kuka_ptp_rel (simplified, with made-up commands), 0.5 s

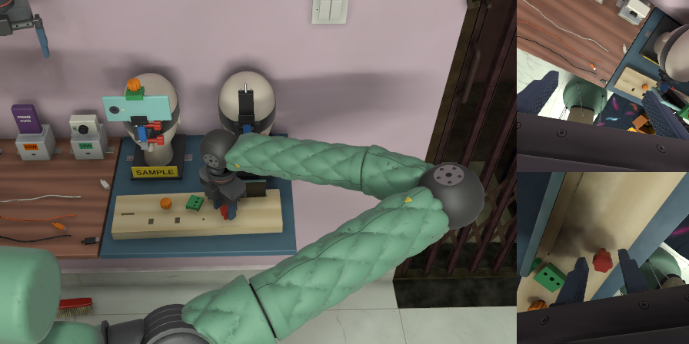R joints -36 104 29 132 -87 77 -72, 537 -425 64, 0 0 -100, -86 -51 0, 40. L joints 122 20 -96 83 -61 98 -116, 771 -43 436, 0 0 -100, 0 -100 0, 110. Torso joints 521. Camera -385 -261 1184, 66 -18 -73, -27 -96 -1

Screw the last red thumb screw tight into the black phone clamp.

R: PTP_REL {A1 -0.02, A2 0.04, A3 -0.02, A4 -0.08, A5 0.09, A6 -0.05, A7 -0.06}
R: GRIP(0.2)
